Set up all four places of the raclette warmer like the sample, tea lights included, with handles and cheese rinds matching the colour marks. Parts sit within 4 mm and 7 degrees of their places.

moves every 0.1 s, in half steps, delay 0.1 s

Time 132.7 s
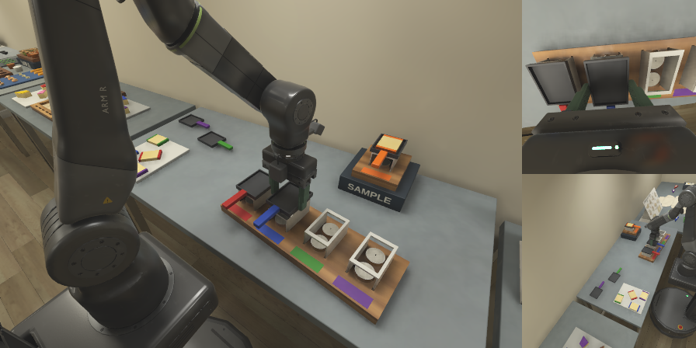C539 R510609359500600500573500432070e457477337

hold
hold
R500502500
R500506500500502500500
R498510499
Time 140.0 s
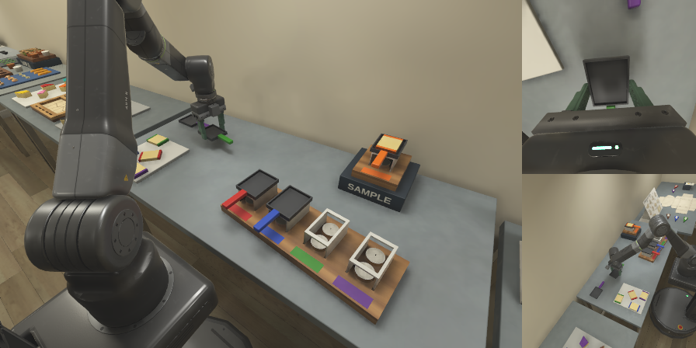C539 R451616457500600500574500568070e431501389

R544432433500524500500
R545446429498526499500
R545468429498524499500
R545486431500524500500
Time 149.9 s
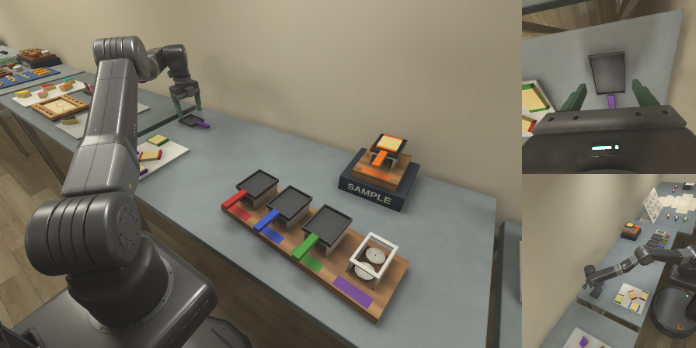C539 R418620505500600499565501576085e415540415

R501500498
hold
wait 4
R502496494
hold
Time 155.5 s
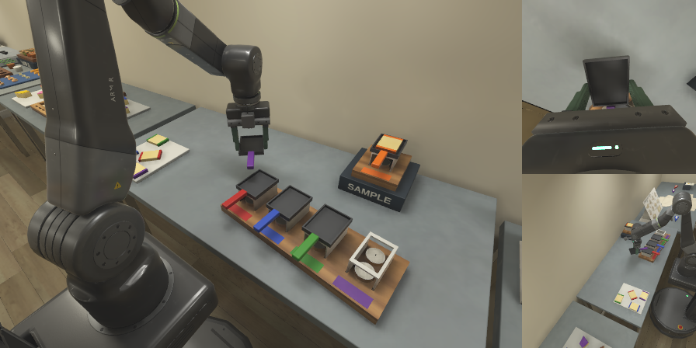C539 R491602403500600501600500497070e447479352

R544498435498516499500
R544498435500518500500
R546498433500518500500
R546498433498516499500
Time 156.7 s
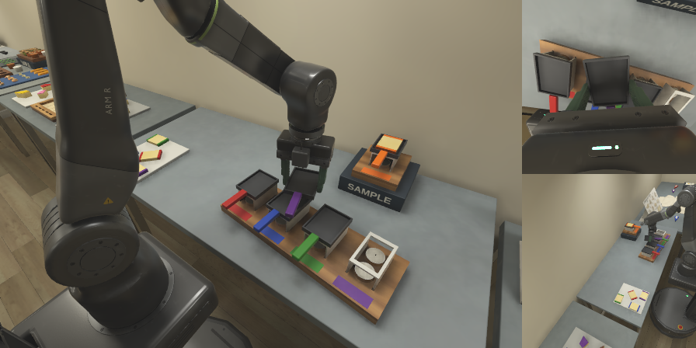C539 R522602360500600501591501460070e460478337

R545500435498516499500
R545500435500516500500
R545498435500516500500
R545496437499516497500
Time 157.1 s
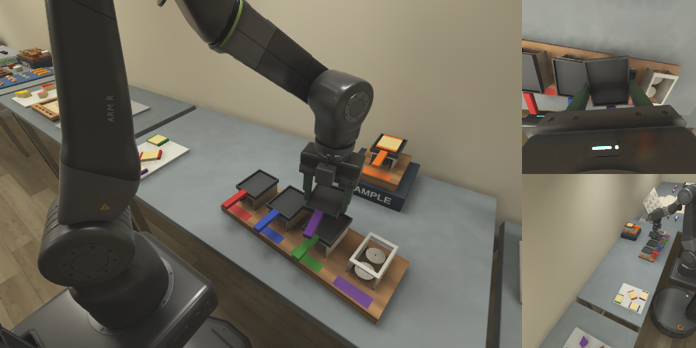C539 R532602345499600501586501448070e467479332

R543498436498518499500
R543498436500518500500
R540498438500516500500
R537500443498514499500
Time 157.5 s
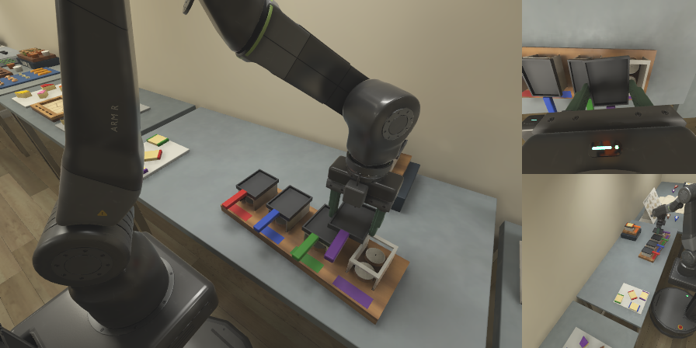C539 R541602333500600501579501439070e472481329

R531508453498512499500
R522518465499508497500
R513526479501506498500
R506528489
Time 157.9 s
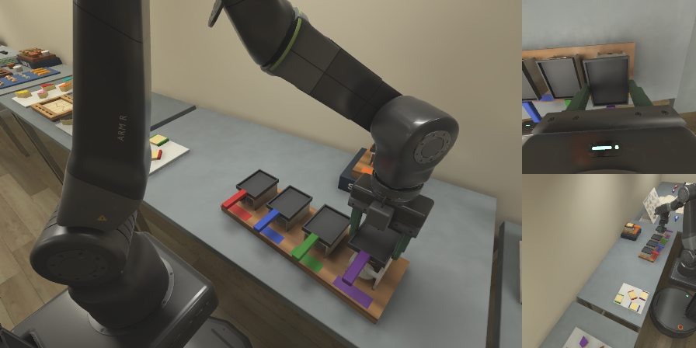C539 R548606323500600501573500432070e480484325

R502520494
R499510497
hold
R497500501
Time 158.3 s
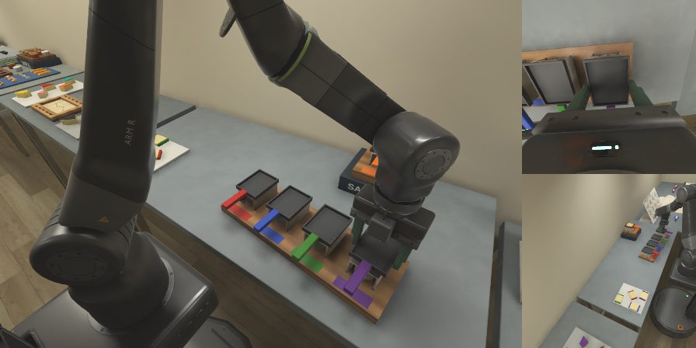C539 R549609322500600501573500432070e482486325

R497498501
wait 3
R497498501
R495498502
R495498502
hold
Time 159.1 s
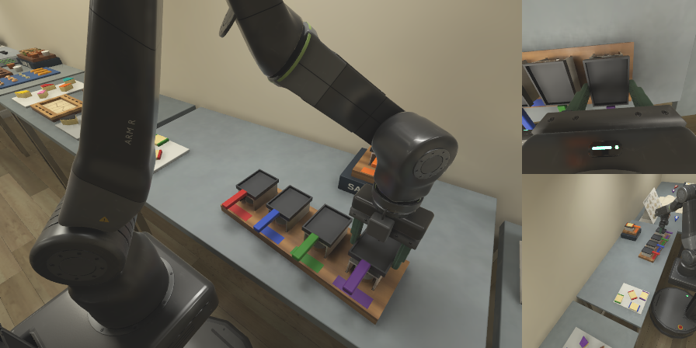C539 R548609323500600501573500432070e482486326

hold
R497502501
R497508501
R498510499
R498510499
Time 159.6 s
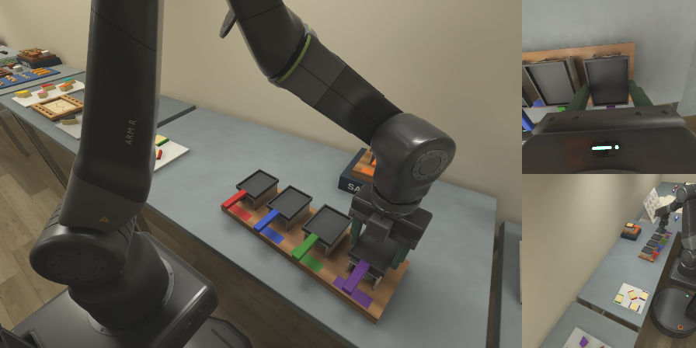C539 R548611323500600501573500432070e483486326

R496508501
R497504501498500499512
R498500499
hold
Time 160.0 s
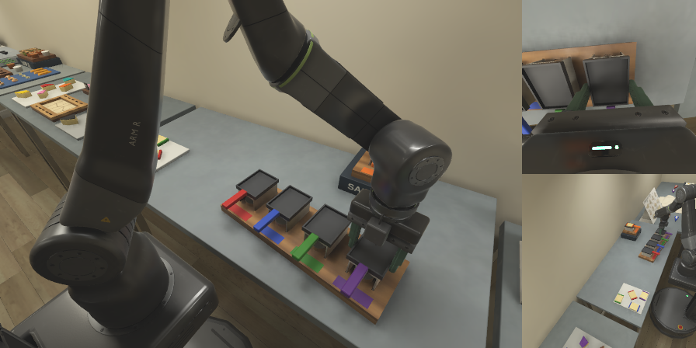C539 R548613323500600500573500432070e484487326

hold
hold
hold
hold
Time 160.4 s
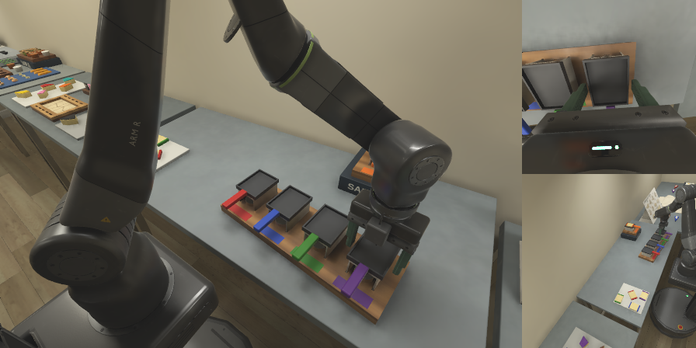C539 R548613323500600500573500432082e484487326

hold
R497488501
R495474502500502500500
R485458507500504500500
R471452516500508500480
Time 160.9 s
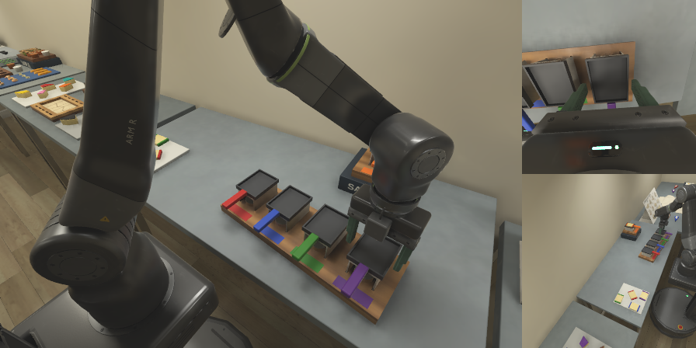C539 R547608324500600500572500431082e480485326

R452462530500512500500
R433478541500518500500
R418490548500522500500
R410498554502524501500
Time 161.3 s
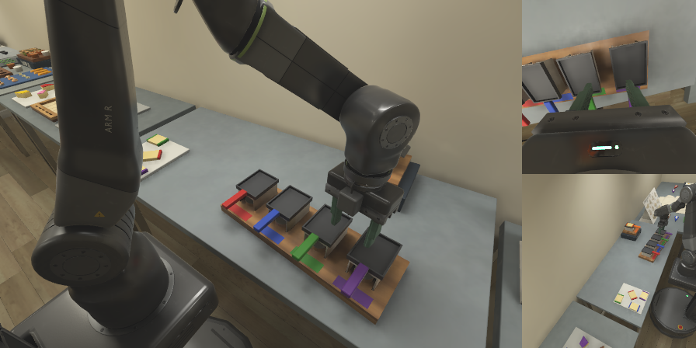C539 R536602331500600500564499423062e471480327

R409500556502524501500
R409500556500524500500
R409498556500524500500
R409498556502524501500
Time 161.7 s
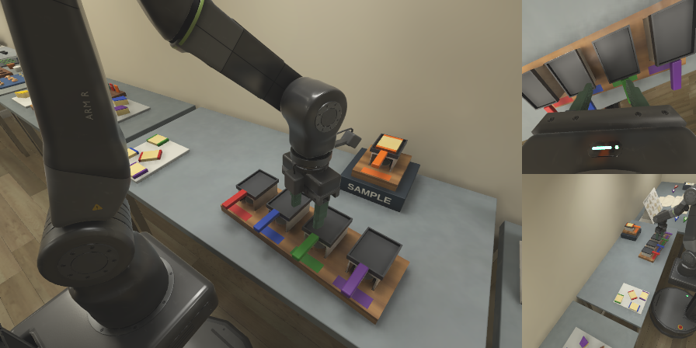C539 R516602343501600499549499413062e457476329

R407500555502524501500
R407500555501524503500
R409500556501524503500
R410500554500526500500
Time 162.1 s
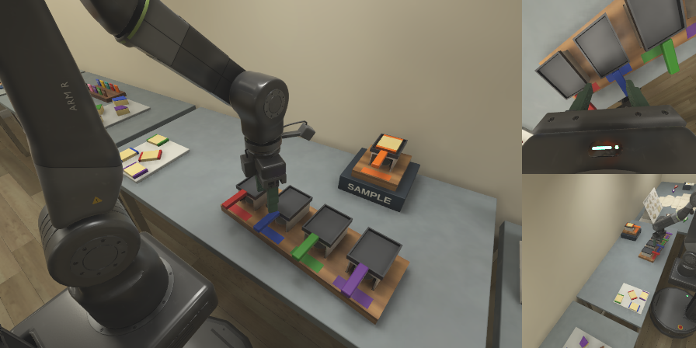C539 R493602357500600500529500404062e441472328

R409498556500526500500
R409498556502524501500
R409500556501524503500
R409500556501524503500
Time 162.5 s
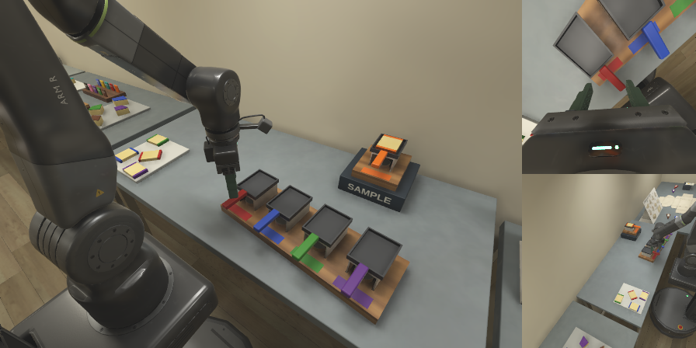C539 R473602369501600499510499401062e434472326

R409500556502524501500
R409500556502524501500
R409500556501524503500
R409498556501524503500
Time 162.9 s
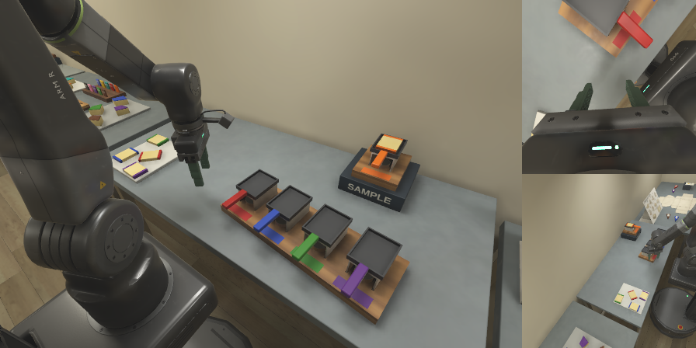C539 R453602380501600499491499400062e430472327

R409498556501524503500
R409500556501524503500
R408500557502526501500
R409500556502526501500
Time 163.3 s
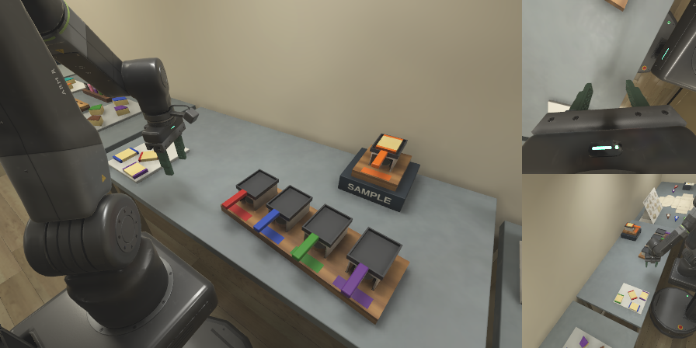C539 R435602391501600500475500403062e427472332

R407500555501524503500
R407500555499524502500
R409500556499524502500
R410502554501524503500
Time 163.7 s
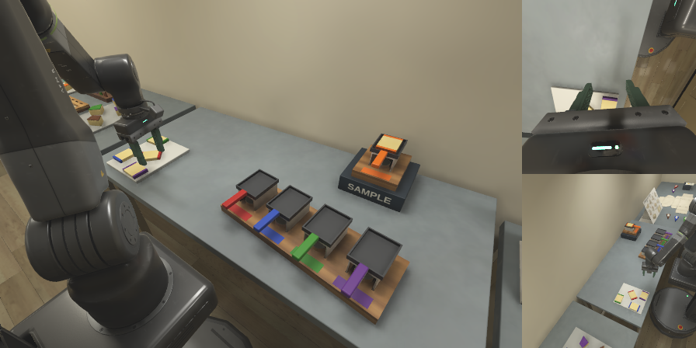C539 R412602404501600499455500411062e418475343

R413512551502524501500
R421526547500522500500
R436544539499516502500
R452558528501512503500
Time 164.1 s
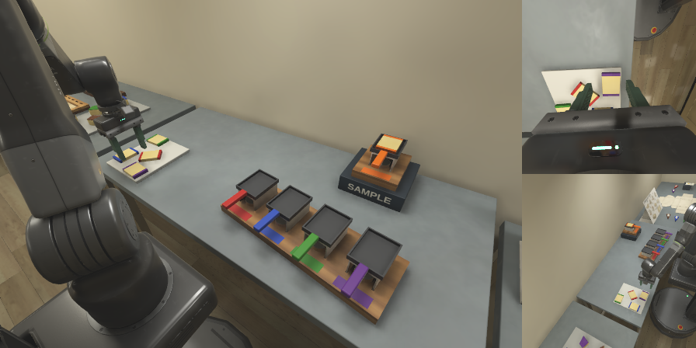C539 R394608414501600499441500419062e408481354

R469554517502508501500
R484542509502506501500
R494526504
R500512500
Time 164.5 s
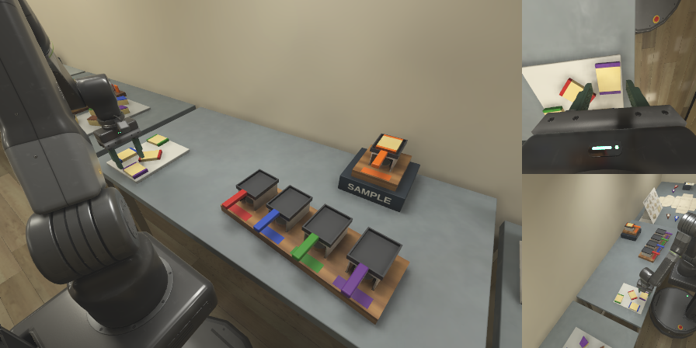C539 R390618417501600500437500422062e402485362

R501504498
hold
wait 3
R503498497
R505498498
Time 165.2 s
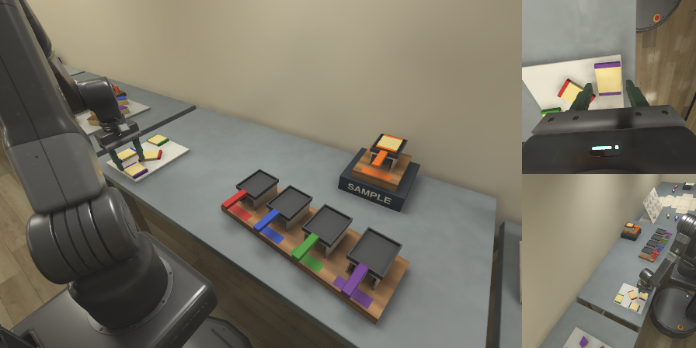C539 R390619417500600500437500422062e402486363

hold
R503500499
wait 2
R501508498
R501518498
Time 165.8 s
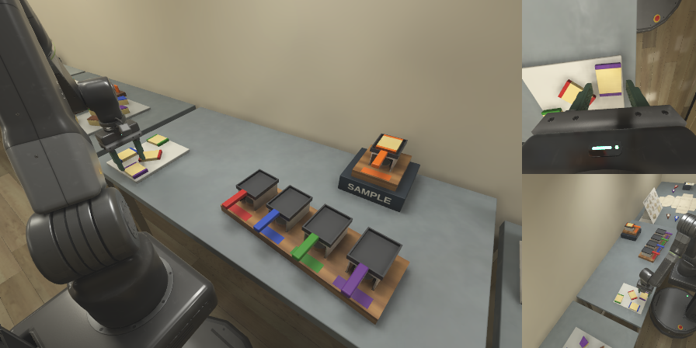C539 R390619417500600500437500422062e401486363

R501524498
R501524498499500502497
R501516498499500502496
R503506499
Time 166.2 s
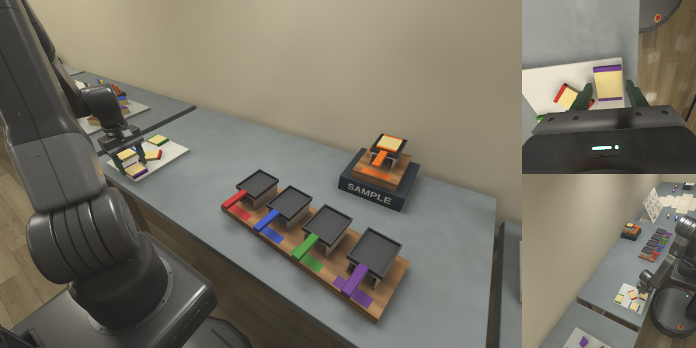C539 R390624417500600500437500422062e400488366

hold
R501500498500500500497
hold
R500498500500500500497
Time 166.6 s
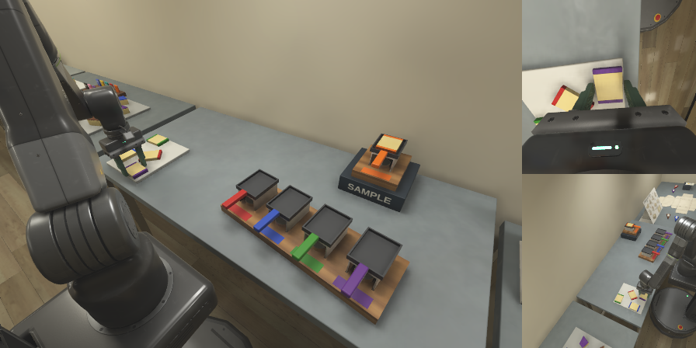C539 R390625417500600500437499422055e400489367

hold
R503500499500500500497
hold
R501500498500500500497
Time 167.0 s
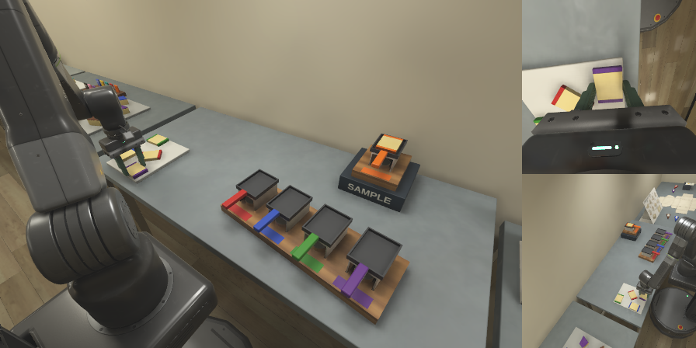C539 R390625417500600499437499422049e400489367

hold
R501498498
R505490498
R511476493500498500500
R524452485502494501500
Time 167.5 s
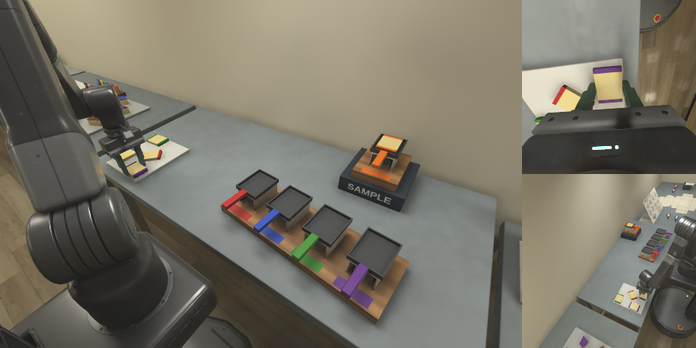C539 R391622417500600499438499422049e401487365

R538430477500490500500
R553422468500486500500
R564426463500484500500
R569442458500482500500
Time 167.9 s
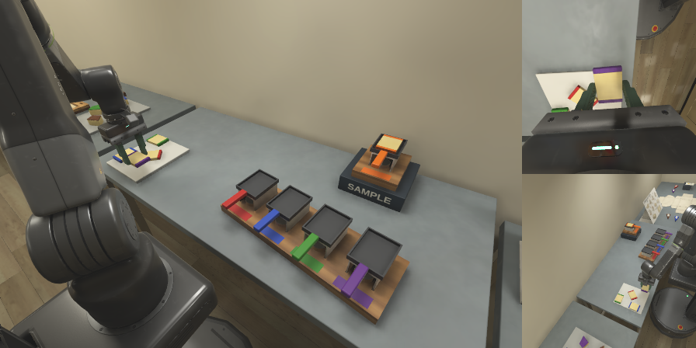C539 R400608411499600500444500417049e409480354

R571458459500480500500
R571478459499480497500
R571492459499482497500
R572498457500482500500
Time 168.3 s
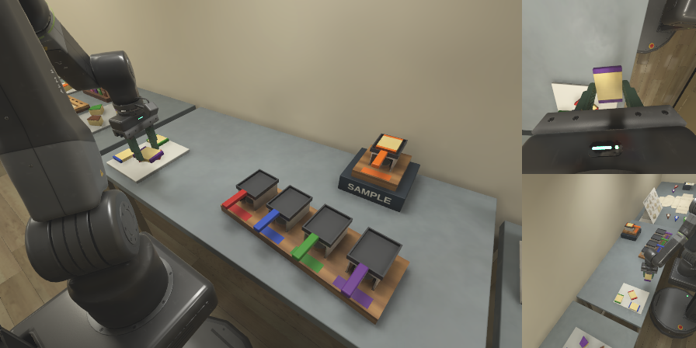C539 R416601402500600500457500410049e419474341

R572498457500480500500
R572500457500480500500
R571500459500482500500
R571500459499482497500
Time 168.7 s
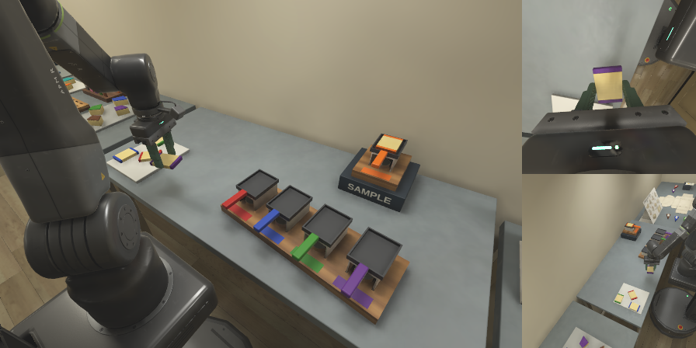C539 R433601392499600500473500404049e426472332

R571498459499480497500
R571500459500480500500
R571500459500482500500
R571500459499482497500
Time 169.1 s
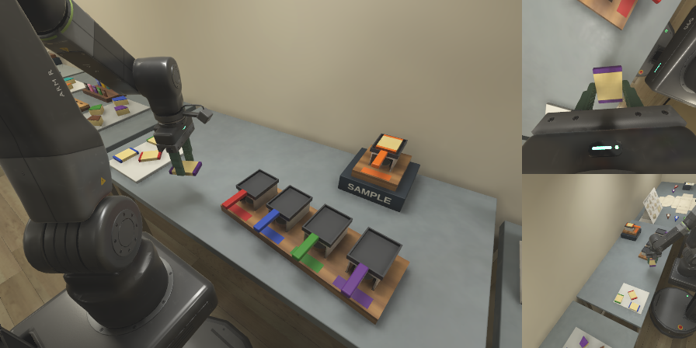C539 R449601382499600500487500401049e429472326

R573498459501480498500
R573498459501480498500
R571500459499482497500
R571500459498482499500
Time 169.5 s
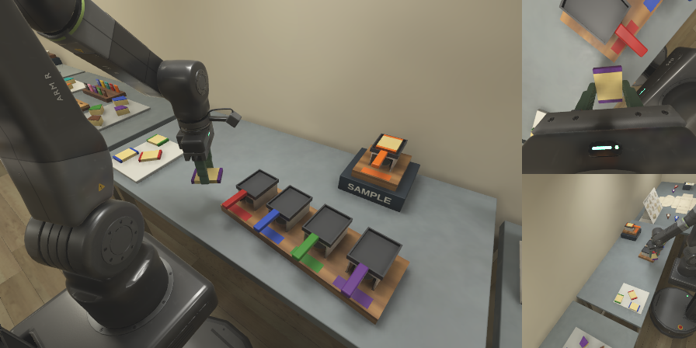C539 R465601373500600500502500400049e432471324

R571500459498480499500
R573500459501480498500
R573500459501482498500
R573498459499482497500
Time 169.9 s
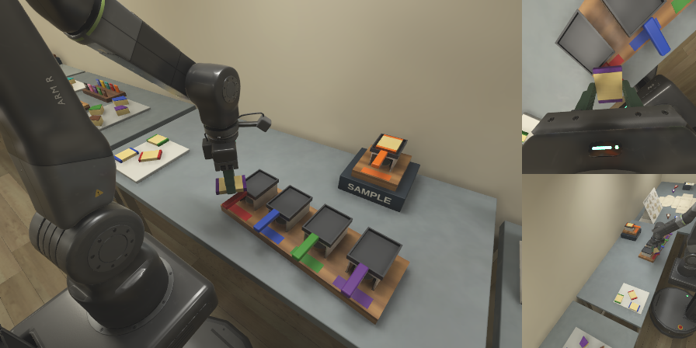C539 R481601364500600500517500401049e435472325

R572498461498480499500
R571500461498480499500
R573500459499482497500
R573500459501482498500
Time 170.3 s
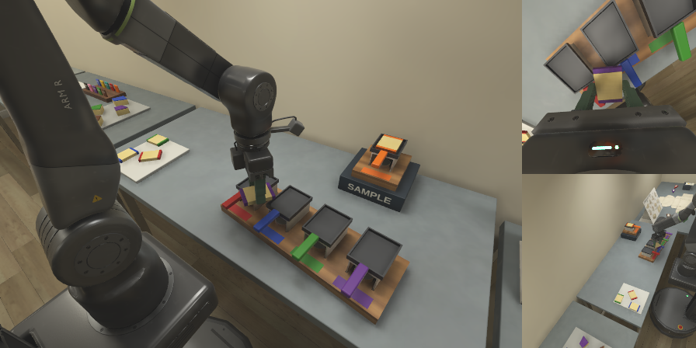C539 R497601355500600500532500405049e442472327

R571500459500482500500
R571500459498482499500
R572498461499480497500
R572498461499480497500
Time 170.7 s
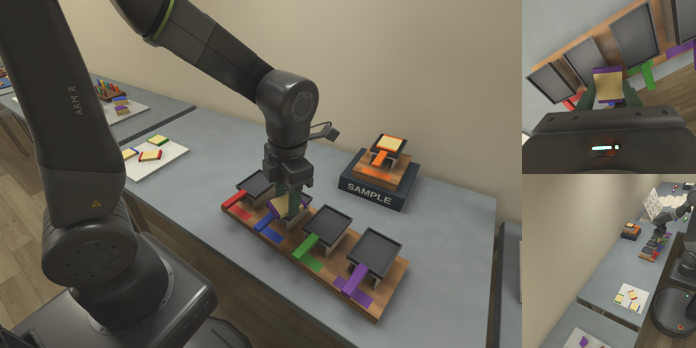C539 R513601346500600500546500411049e452474329

R571500459498482499500
R569500458500482500500
R569500458501480498500
R569498460499480497500
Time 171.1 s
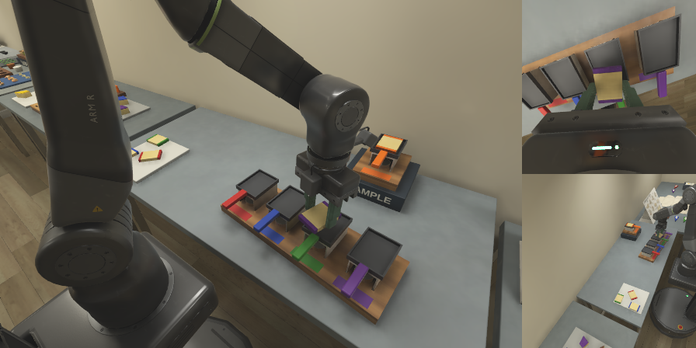C539 R529601336500600500558500419049e463477328

R569498460498482499500
R566498461498482499500
R559500463500484500500
R548504472500486500500
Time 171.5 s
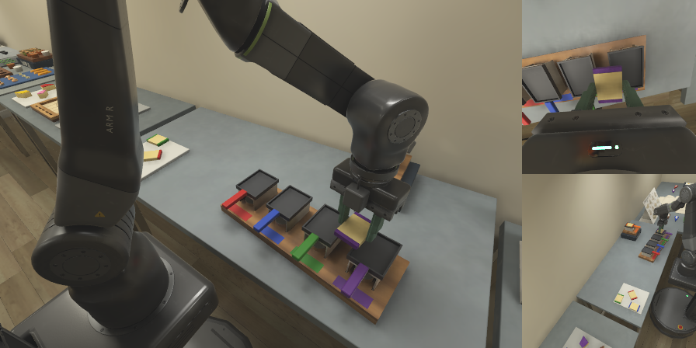C539 R544601328500600500569500428049e474481327

R537508479499490497500
R522516486499494497500
R511522493
R503518497500498500500
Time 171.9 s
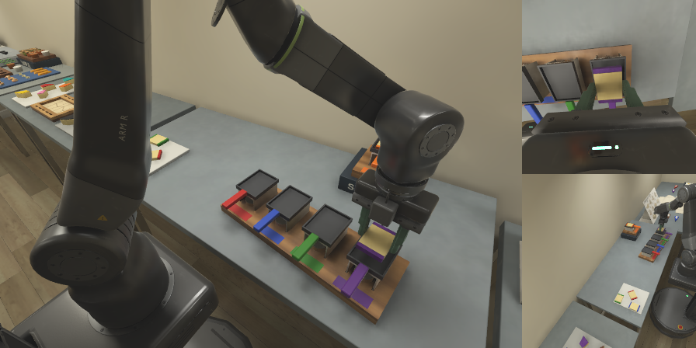C539 R550605324500600499573499431049e480485326

R499508497
hold
hold
R497498501
hold
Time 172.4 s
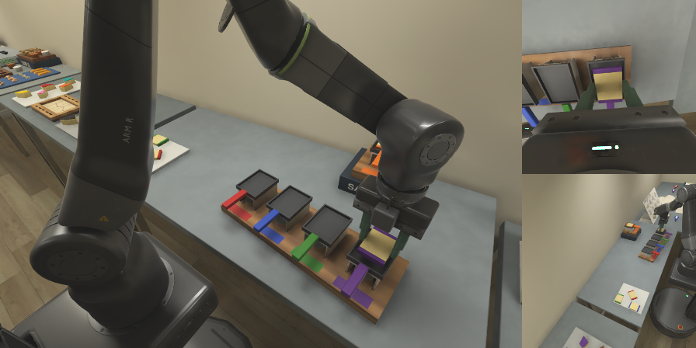C539 R550606324500600499573499432049e481485326

hold
hold
R496498501
R493498502
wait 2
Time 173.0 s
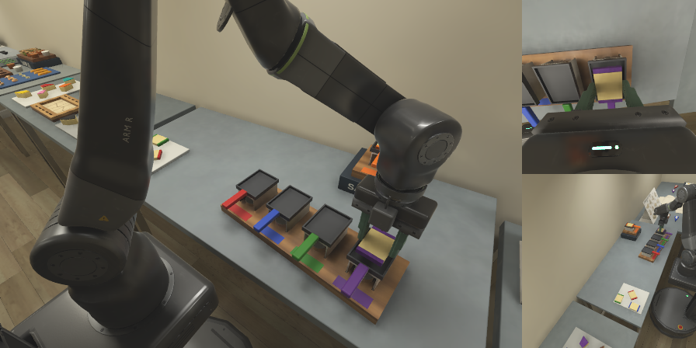C539 R549606324500600499573499432049e480485326

hold
R498502499
R498508499
R498512499
R498514499
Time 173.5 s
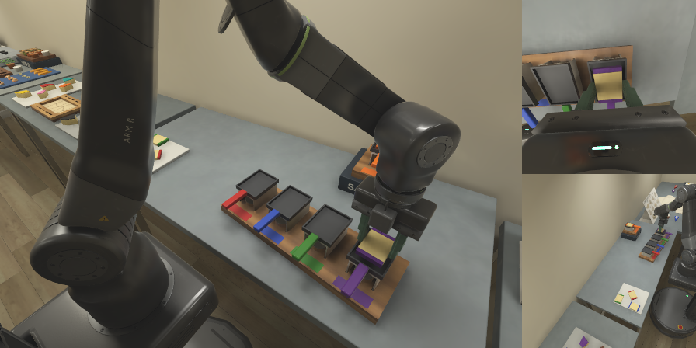C539 R550608324500600499573499432049e482486326

R496510499
R496504501501500498514
R497500501
R498498499500500500500
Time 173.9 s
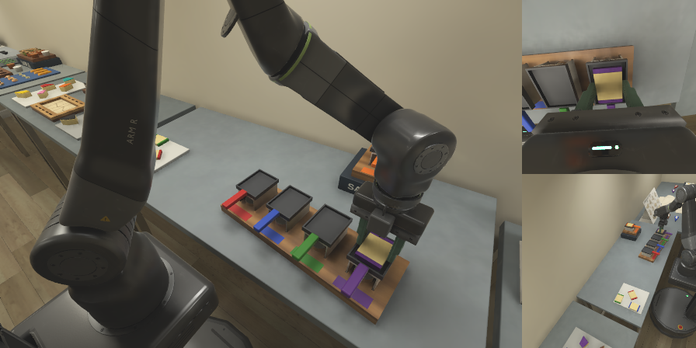C539 R549609324501600500573499432049e482486327

R498498499
hold
hold
R492488504
R487478508500502500500
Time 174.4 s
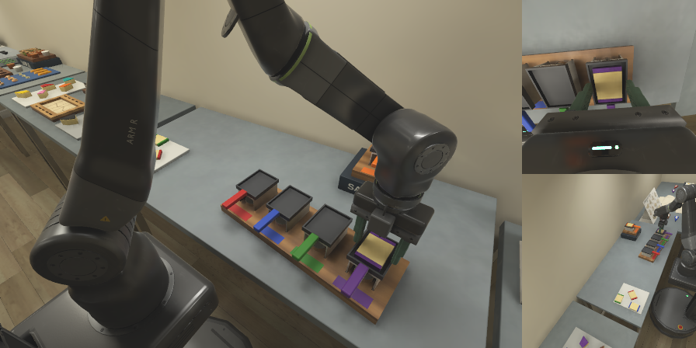C539 R549608324501600500573499432063e482486327

R472468520500504500500
R454466531500506500500
R434476545500508500500
R422490556500508500500
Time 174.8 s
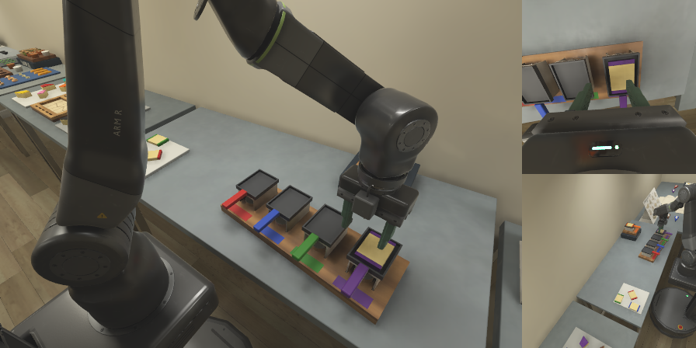C539 R540602331501600500570499429063e472481328

R415498562500510500500
R415498564500512500500
R413498563502510501500
R413500561502510501500
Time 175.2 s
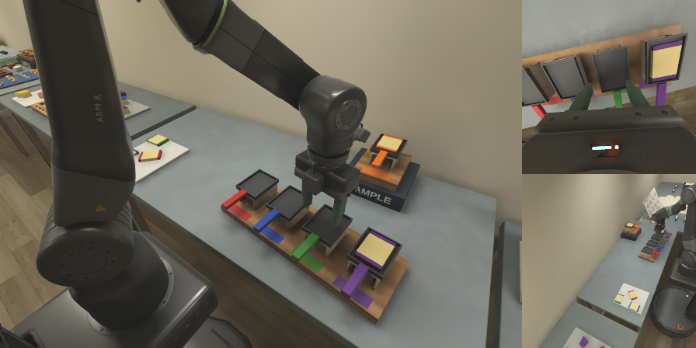C539 R521602345501600499564499423063e458476331

R413500561500510500500
R413498563500510500500
R413498563501512503500
R413500563501512503500
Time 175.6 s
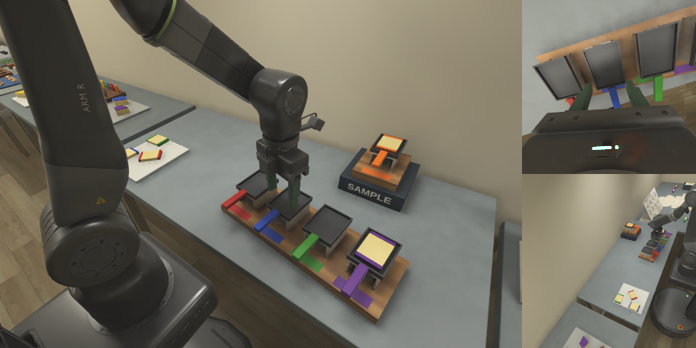C539 R502602359501600499557499418063e447474332

R415500564502510501500
R415500564502510501500
R413500563501510503500
R415500564501510503500
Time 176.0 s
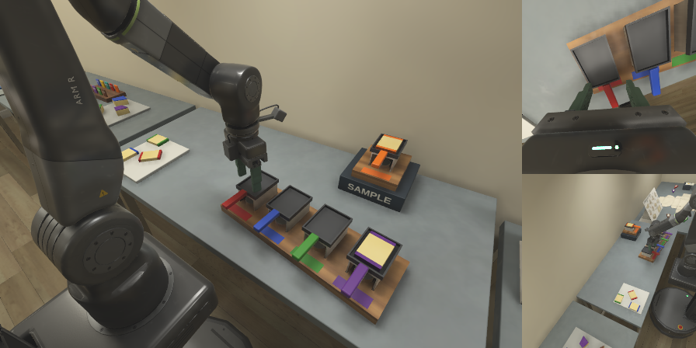C539 R483602373501600499551499414063e439473333

R415500564502510501500
R415500564502510501500
R415498564501512503500
R415498564501512503500
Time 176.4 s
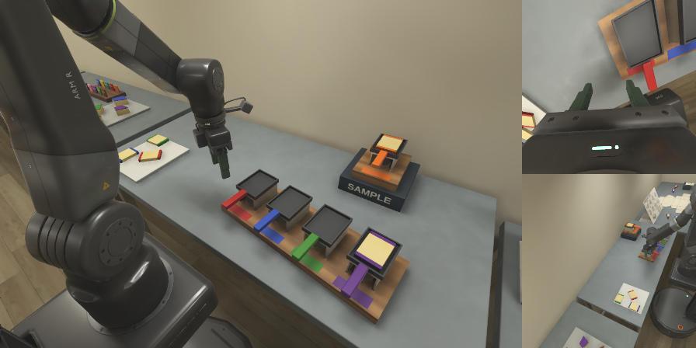C539 R466602385501600499544499410063e435473334

R414500566502510501500
R414500566502510501500
R415500564501510503500
R415500564501510503500
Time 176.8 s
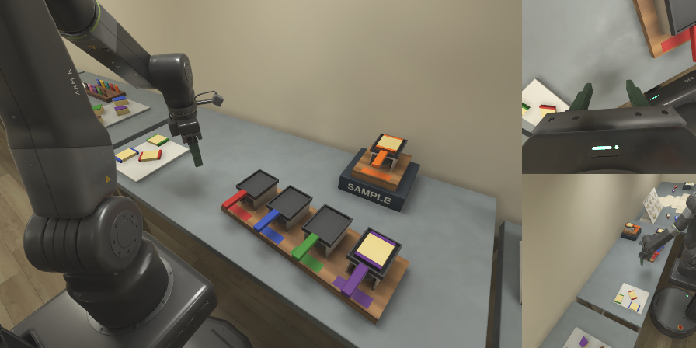C539 R445602401501600500536499407063e428474342

R414500566499512502500
R414498566500512500500
R414500566502510501500
R415500564501510503500
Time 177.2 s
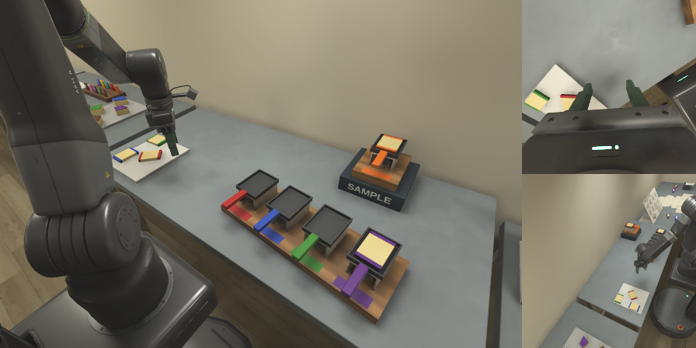C539 R426602415501600499528499404063e421477351

R417500564501510503500
R417502563502510501500
R421512558502510501500
R427524553501510503500
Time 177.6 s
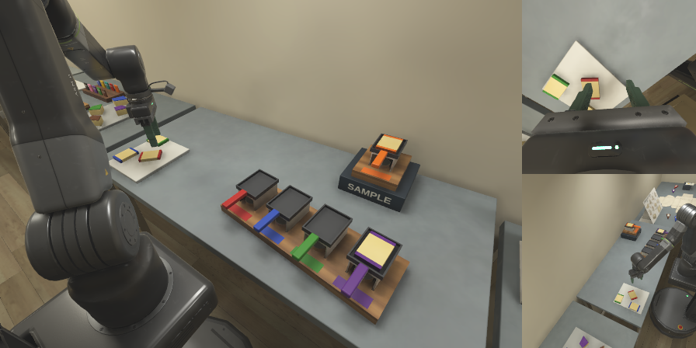C539 R407604429501600500520500402063e413482361

R440544545501508503500
R455558533500506500500
R472554520
R486542510
